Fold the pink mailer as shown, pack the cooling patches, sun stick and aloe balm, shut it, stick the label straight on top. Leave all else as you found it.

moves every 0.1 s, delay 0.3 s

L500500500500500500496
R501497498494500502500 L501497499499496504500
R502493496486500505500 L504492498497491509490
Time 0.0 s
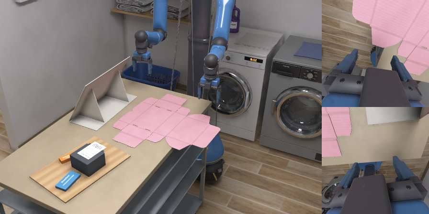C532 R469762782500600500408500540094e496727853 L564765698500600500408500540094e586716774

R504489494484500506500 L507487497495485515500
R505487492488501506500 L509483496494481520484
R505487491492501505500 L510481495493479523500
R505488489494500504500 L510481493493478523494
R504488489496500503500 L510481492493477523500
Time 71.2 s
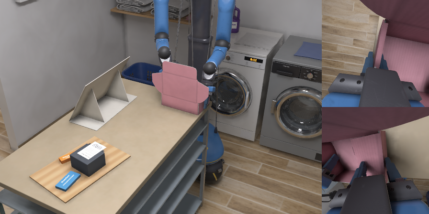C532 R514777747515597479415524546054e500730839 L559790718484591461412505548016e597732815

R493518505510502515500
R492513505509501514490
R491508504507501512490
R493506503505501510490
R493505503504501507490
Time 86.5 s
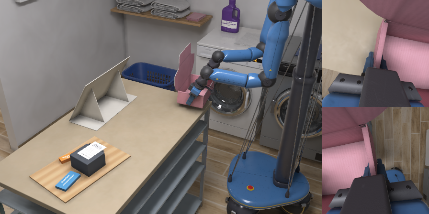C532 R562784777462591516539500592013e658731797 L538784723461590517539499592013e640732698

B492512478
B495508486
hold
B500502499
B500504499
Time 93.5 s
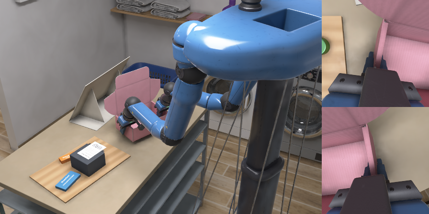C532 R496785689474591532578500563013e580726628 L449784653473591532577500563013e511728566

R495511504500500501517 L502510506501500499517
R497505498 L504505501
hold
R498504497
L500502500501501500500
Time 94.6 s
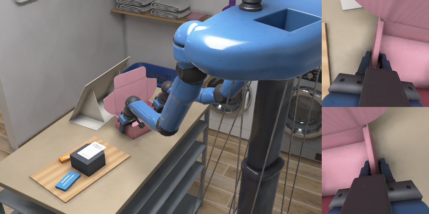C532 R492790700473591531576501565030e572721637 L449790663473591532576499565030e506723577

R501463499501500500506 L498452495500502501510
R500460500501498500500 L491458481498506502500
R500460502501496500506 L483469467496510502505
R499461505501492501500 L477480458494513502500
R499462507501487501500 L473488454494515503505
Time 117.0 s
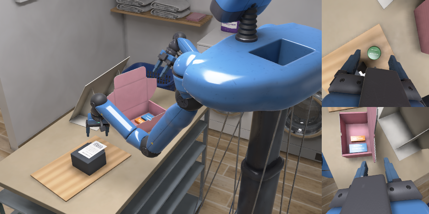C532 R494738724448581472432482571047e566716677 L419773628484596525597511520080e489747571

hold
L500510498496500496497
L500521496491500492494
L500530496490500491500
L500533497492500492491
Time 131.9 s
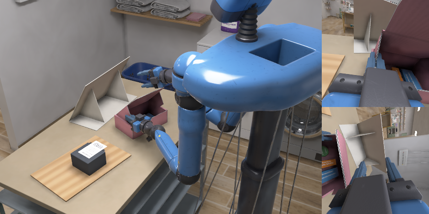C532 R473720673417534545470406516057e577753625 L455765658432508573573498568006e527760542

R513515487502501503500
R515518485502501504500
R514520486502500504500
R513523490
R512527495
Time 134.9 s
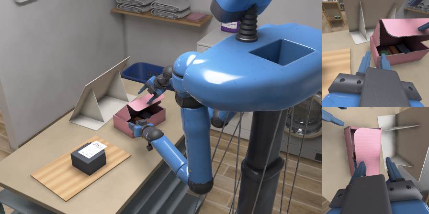C532 R477744669443576532434435537057e569749628 L463765639452528583588514546029e538757526

L496500490482521504500
L493501495482521504504
L489501502482521505500
L486501508481521506504
L483500515481520506500
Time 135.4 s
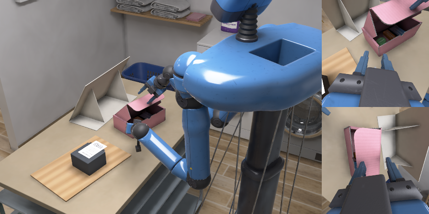C532 R477744669443576532434435537057e569749628 L463765633478551583596527509042e536759535

L481499522481520506504
L478498528480519506500
L475498532480518506504
L474497535481518506500
L476498536482517504500
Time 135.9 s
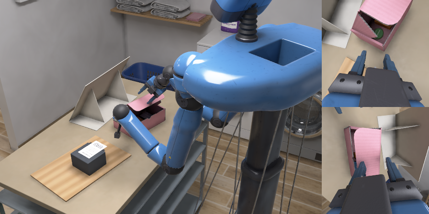C532 R477744669443576532434435537057e569749628 L454766641501576565586532461050e511757555

L485507533482513500500
L495516530482510496500
L501520522485506495500
L503521510490502495503
L503517502495500496500
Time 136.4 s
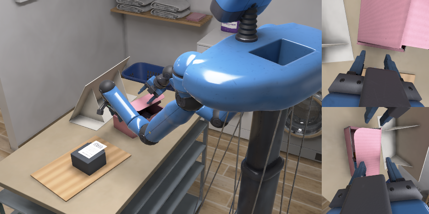C532 R477744669443576532434435537057e569749628 L442768659513594531568514428054e487740584

L501508500
hold
hold
hold
hold
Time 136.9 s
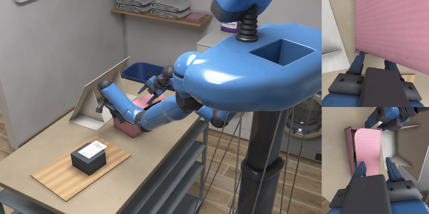C532 R477744669443576532434435537057e569749628 L443774664520596518565501424057e482730594

R493508503497496495511
R487516505495492491500
R488519504496494493500
R491519501498498496500
R491518497500500500494
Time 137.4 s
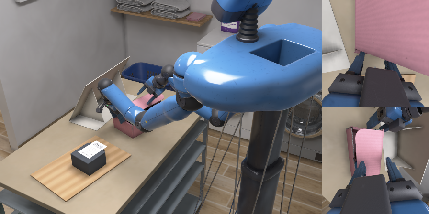C532 R475746670446579528429439536058e567748629 L443774664520596519565501424057e483730594

R490519494501500503488
R491518493503500508500
R492515493506500512500
R494514493506500513500
R496515495505500512500
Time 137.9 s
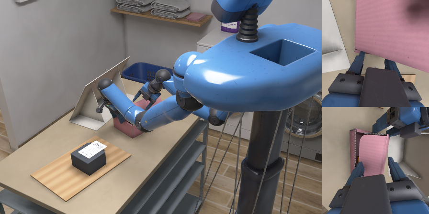C532 R470756669447581525426442534064e565746629 L443774664520596519565501424057e483730594

R498515495504499509500
R499514496502499505500
R499511498500500500500
R500507499499500496500
R504506496499500496500
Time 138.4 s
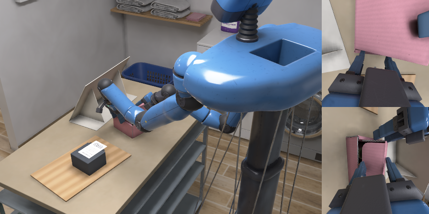C532 R469762665433568531439426528057e578753623 L443774664520596519565501424057e483730594

R507507492499500497500
R507510493498500496500
R506515494497500495500
R504520496
R503522497500499500500
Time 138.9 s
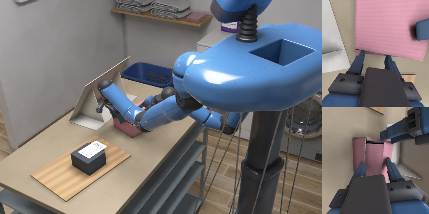C532 R471767662436571530436429530057e579754622 L443774664520596519565501424057e483730594

R502520499501499501500
R501517500501500501500
R500513501501500502500
R499510501501500502500
R500506501
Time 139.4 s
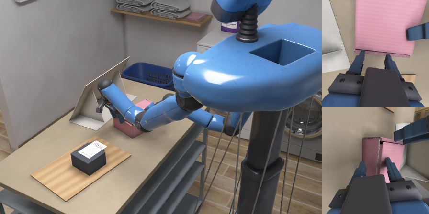C532 R473777660437572529434431530056e583755620 L443774664520596519565501424057e483730594

hold
hold
R504497497 L499490497503499503500
R508489493 L498477494507497508497
R508475492 L498479486507491514500
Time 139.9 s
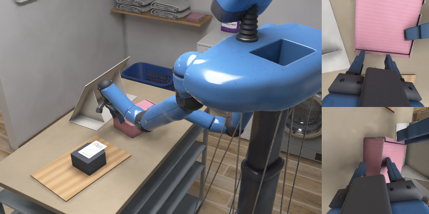C532 R473779660435570530437428529057e585756620 L443774664520596519565501424057e483730594

R507466495499501499495 L499489476505484518494
R501468507496505499500 L499497472503481520500
R493474520494509499490 L499502473502481521500
R488482528492511498500 L498505474502480521500
R487487532491512497488 L498504474502481521495
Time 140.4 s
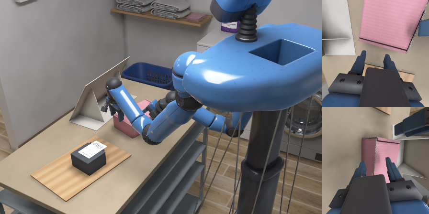C532 R476769658437571530436430531056e585756619 L442766656493595529574524437051e491741585

R487488533491513497500 L499503473501481521500
R487487531491514498493 L500502471502481521500
R488487530490515498500 L501501471502482521500
R488488530489516497491 L502500470501482521495
R487489530488518497500 L501500471501482521500
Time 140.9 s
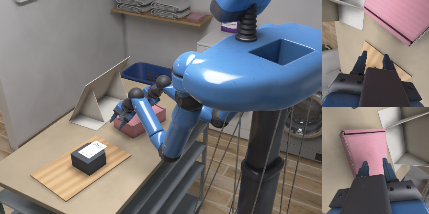C532 R469760675447579531443440556034e569749628 L441768641447582520575557467046e509754570

R487491530487520496491 L501500471501482521500
R489494524486521496500 L502499470502482522500
R491496519485522497492 L502499470503482523496
R493499512485522497500 L501500469503482523500
R495501507485522496495 L497501471502484523500
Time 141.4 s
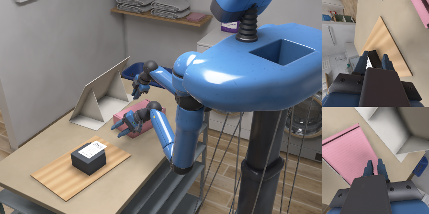C532 R462754691462589527465459584015e552734640 L442768625416554498554584492041e520758556

R497502504488518497500 L488506479500490518500
R498501502491513498500 L482510489499496512500
R499501501495507499500 L488507495
hold
L500499499500500500500
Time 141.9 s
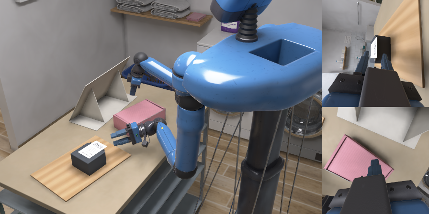C532 R459754696476596515499485599000e541717649 L439770611405519476518598504037e524759550

hold
hold
hold
L492503498499500503495
L484505496498500506489
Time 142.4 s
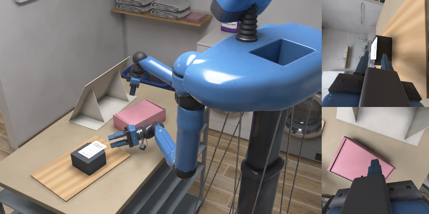C532 R459754696478597513503488599000e540714651 L437771610404516476515599504037e523759550

L481504495498500508500
L482503495498500508479
L485502496499500506500
L489500497499500505500
hold
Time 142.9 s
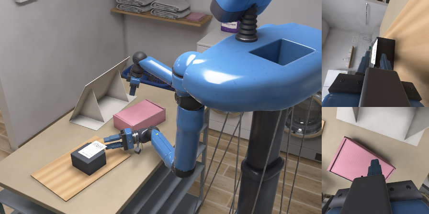C532 R459755696477597513503488599000e540714650 L430772608403506475506600501024e522759552

L499500499
hold
L500499500500500500484
hold
hold
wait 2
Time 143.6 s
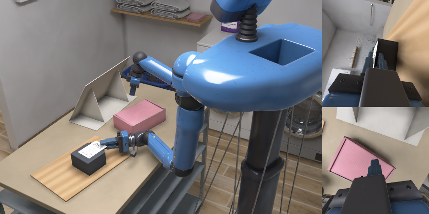C532 R459755696478597513503488599000e540714650 L426773607403500475500600500016e521759553

hold
hold
hold
R500499500503500505500 L500487500
R500499500505500508500 L501474500500502500500
R501499499503500505500 L503468499500509499500
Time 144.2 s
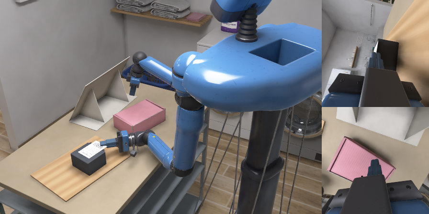C532 R459755696478597513503488599000e540714650 L426773607403500475500600500000e521759553

R501499499500500501500 L504469498500516499500
L506477499500522499500
R501500500500500499500 L508485502500525498500
L511490506500526498500
L514492511500527498500
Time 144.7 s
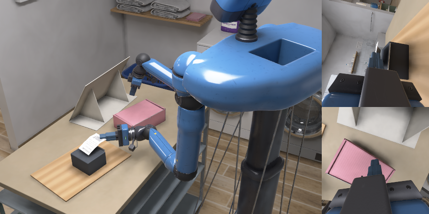C532 R459754696471594517504484599000e543720649 L427760607401501488501600500000e525759545

R501500500499500499500 L518493517500527498500
R501500500498500498500 L520494522501526499500
R501500500499500498500 L520496524501522499500
R501500500499500498500 L519498524500518499500
L518499525500517499500
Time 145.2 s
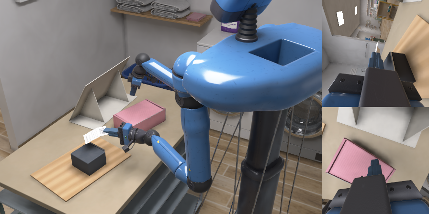C532 R459754696472595516503484599000e543719649 L434754612407506537505600498000e538758528

R500500500499500499500 L520501528500517498500
R501501500499500498500 L523502532500517498500
R501501500 L525502536500518499500
R502504499499500499500 L528503541499519499500
R502508497 L532504546499520498500
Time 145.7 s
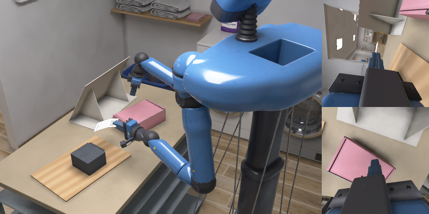C532 R460755696475596514503486599000e542717650 L444753626426507567507600497000e540757527

R503509497500500499500 L532505547499520498500
R503509497 L532505547500519498500
R503508497 L532506547500518498500
R503508497 L532507547499518498500
R503508497 L531508546499517499500
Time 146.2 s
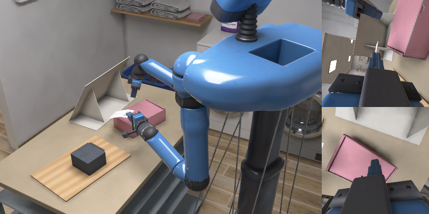C532 R461758695477597513503487599000e542718649 L459754648454508588507600494000e534759533

R503508497 L528512541499515499500
R502506498 L519519526499510499500
R501505498 L510522512499505499500
L504514504
R501500499
